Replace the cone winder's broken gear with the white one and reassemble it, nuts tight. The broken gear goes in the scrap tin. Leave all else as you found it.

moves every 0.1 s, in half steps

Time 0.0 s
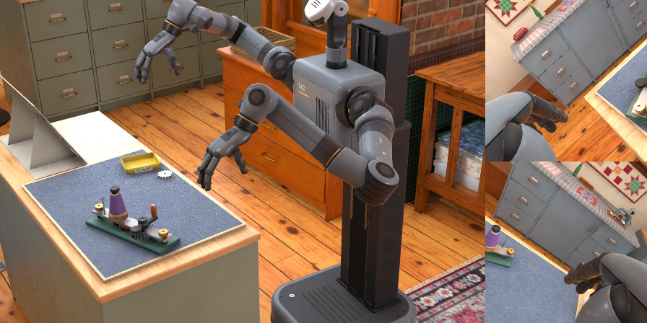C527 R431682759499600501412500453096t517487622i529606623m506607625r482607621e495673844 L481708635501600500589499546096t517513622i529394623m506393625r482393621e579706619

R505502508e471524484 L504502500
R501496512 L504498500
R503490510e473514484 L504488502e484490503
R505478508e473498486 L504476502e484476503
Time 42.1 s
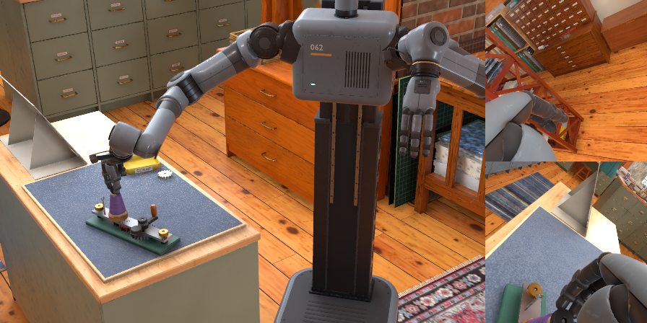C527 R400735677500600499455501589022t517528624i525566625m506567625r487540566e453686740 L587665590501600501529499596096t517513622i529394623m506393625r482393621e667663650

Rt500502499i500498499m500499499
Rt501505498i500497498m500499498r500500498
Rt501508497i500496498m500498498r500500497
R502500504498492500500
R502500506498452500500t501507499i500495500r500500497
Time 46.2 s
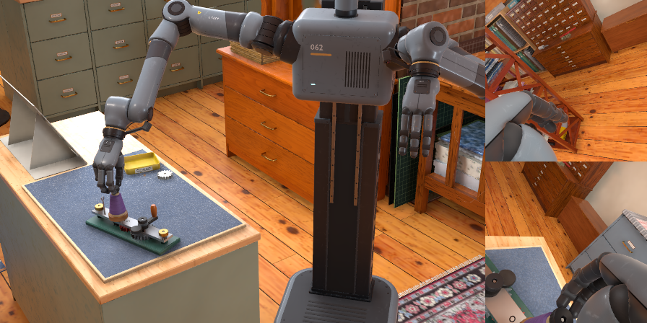C527 R401735676500600499464500407027t517525623i525568624m506568624r487541563e450638767 L587665590501600501529499596096t517513622i529394623m506393625r482393621e666663650

R514498503498530500500i500501500r500499503e495500486 L506502504
R512500501498542498500
R506498504500552500500r500500501
R504498504498558500500r500500501
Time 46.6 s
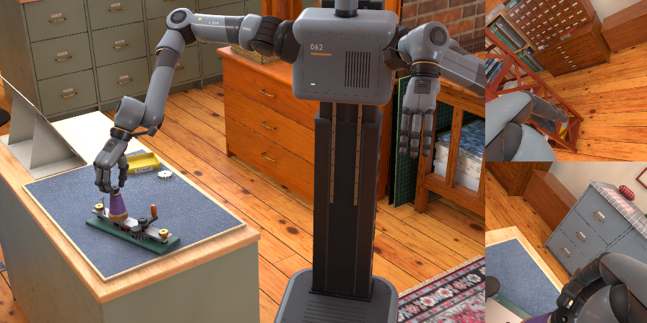C527 R401735676500600499434500424028t517524623i526569624m506569625r487540565e452647774 L587665591501600501529499596096t517513622i529394623m506393625r482393621e667663650

R504498502498566502500
R504500500500588500500r500500501e489568463
R502500500500606500500
R500500502500614502500
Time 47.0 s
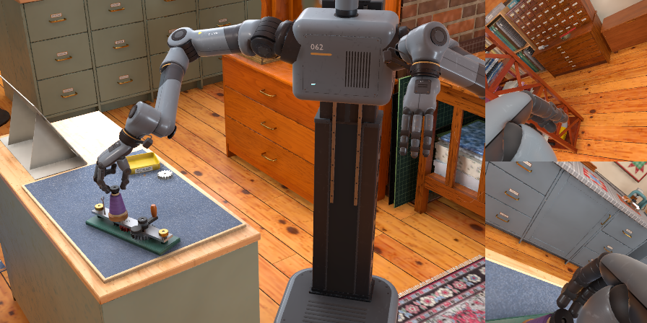C527 R401735676500600498401500485028t517524623i526569624m506569625r487540566e452662772 L588665590501600501529499596096t517513622i529394623m506393625r482393621e667663650

R500500504500616500500e482580395
R500500504502616498500e484568381
R502500504502616498500t500503501i500498501m500495500 L502500504
R502500502502616500500t500504501i500497501
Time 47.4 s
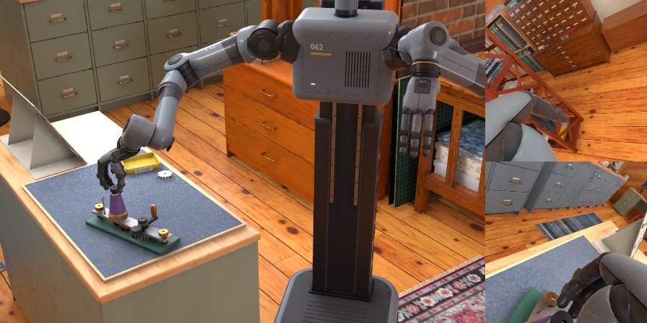C527 R400735677499600497426501568025t517525624i525568625m506566625r487540566e450677754 L587665590501600501529499596096t517513622i529394623m506393625r482393621e667663650

R506502502502600498500t500504500i500496500e510552375
R506502504502556498500i500499499m500499499
Rt501507498i500497499m500495498r500500499
Rt501511497i500495499m500493497r500500497
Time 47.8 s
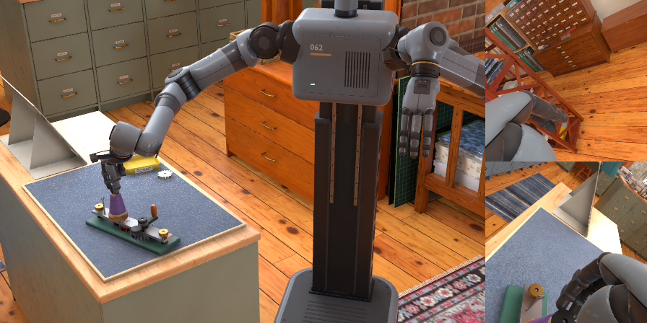C527 R400735677499600498455501589021t517529623i525566624m506566625r487540566e451683741 L587665590501600501529499596096t517513622i529394623m506393625r482393621e667663650

R504502506500486498500t501508498i500496499m500494498
R502500506500444500500t500508498i500496499m500494498r500500497
R502500506500402500500r500500497
R503500508500386500500
